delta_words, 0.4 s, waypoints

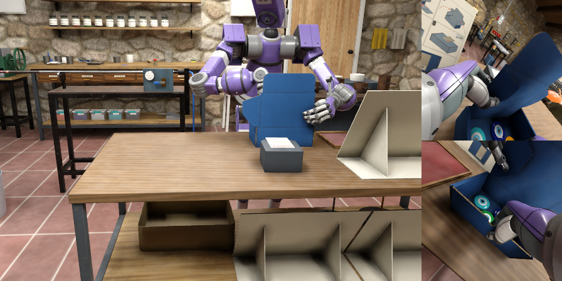R 263 375 1424, 0 99 12, 27 12 -96, 0, tips 15 40 123, 19 53 126, 4 51 124, -12 47 120. L 363 284 1284, -92 37 -9, -10 0 100, 7, tips 15 -25 124, 21 -46 124, 4 -46 125, -13 -48 122. Base. Camera 416, 0 29 96, 100 -1 0

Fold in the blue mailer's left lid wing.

R left 1 down 5 tipaway 0t499528486i501482492m500498499r501493496 L left 2 down 2 near 4 tipaway 4 close 1t500499500i500500500m500501501r500500500 B500500500
